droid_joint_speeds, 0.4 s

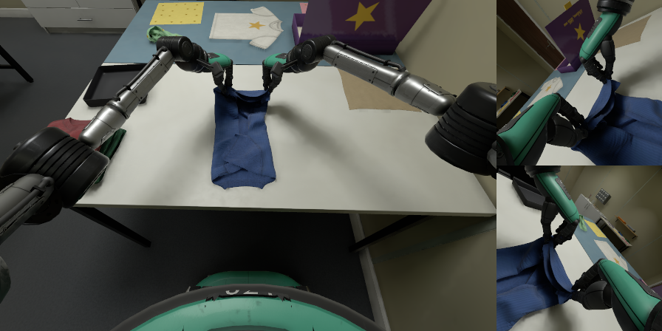R joints 78 23 -81 55 80 -36 -7, 696 -67 862, 13 9 -99, 79 59 15, 0, tips 14 41 125, 22 53 126, 3 50 126, -12 47 122, -28 49 109. L joints 61 16 -44 57 55 -51 -17, 695 71 865, 13 -10 -99, -79 60 -16, 2, tips 15 -36 126, 22 -53 126, 5 -53 127, -13 -48 122, -28 -49 109. Torso joints 258. Base. Head 0 51. Camera 122 0 1297, 54 0 -84, 0 -100 0

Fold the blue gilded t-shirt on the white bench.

[0.08, 0.20, -0.05, 0.42, -0.18, -0.14, 0.36, 1.00, 0.000, 0.000, 0.000, 0.000, 0.000, 0.000, 0.000, 0.000, 0.000, 0.000, 0.000, 0.000, 0.000, 0.000, 0.000, -0.04, 0.19, -0.08, 0.41, -0.05, -0.17, 0.29, 1.00, 0.000, 0.000, 0.000, 0.000, 0.000, 0.000, 0.000, 0.000, 0.000, 0.000, 0.000, 0.000, 0.000, 0.000, 0.000, 0.002, 0.000, 0.000, 0.000, 0.00, 0.00]
